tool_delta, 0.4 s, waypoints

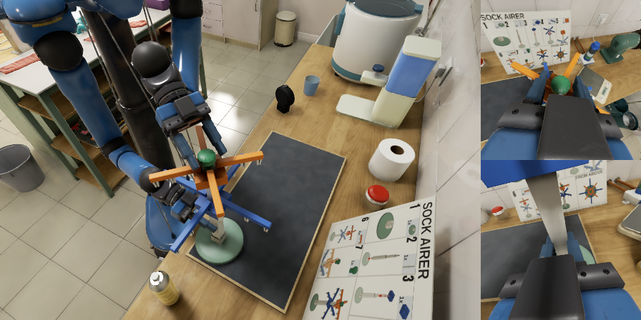R -72 688 350, 84 27 -48, -49 0 -87, 26. L -67 397 346, 51 53 -68, -80 0 -60, 53. Base. Camera 1832, 0 76 65, 100 0 0

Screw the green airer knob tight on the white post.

R500499501500501500488 L500499500561500463500 B500500500
